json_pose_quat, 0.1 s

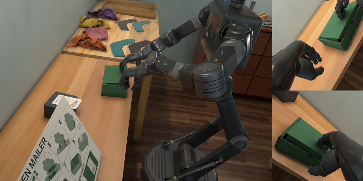R 439 -28 898, 17 2 -99, 98 10 17, 63, tips 14 7 124, 21 86 125, 4 86 125, -13 87 122, -28 88 110. L 419 187 937, 6 -4 -100, -87 49 -7, 13, tips 15 -33 124, 21 -61 125, 4 -61 125, -12 -61 122, -27 -64 109. Base. Camera 413 1236 1580, -2 -85 -53, -99 -6 13
{"right": {"position": [0.439, -0.028, 0.898], "rotation": [0.058, 0.668, 0.739, 0.064], "gripper": 0.063, "thumb": [0.014, 0.007, 0.124], "index": [0.021, 0.086, 0.125], "middle": [0.004, 0.086, 0.125], "ring": [-0.013, 0.087, 0.122], "little": [-0.028, 0.088, 0.110]}, "left": {"position": [0.419, 0.187, 0.937], "rotation": [0.017, -0.506, 0.862, -0.032], "gripper": 0.013, "thumb": [0.015, -0.033, 0.124], "index": [0.021, -0.061, 0.125], "middle": [0.004, -0.061, 0.125], "ring": [-0.012, -0.061, 0.122], "little": [-0.027, -0.064, 0.109]}, "base": [0.000, 0.000, 0.000]}

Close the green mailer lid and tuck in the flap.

{"right": {"position": [0.438, -0.028, 0.891], "rotation": [0.019, 0.670, 0.742, 0.022], "gripper": 0.062, "thumb": [0.015, 0.008, 0.125], "index": [0.021, 0.087, 0.125], "middle": [0.004, 0.083, 0.124], "ring": [-0.013, 0.086, 0.122], "little": [-0.028, 0.089, 0.110]}, "left": {"index": [0.021, -0.061, 0.126], "ring": [-0.012, -0.061, 0.121]}}
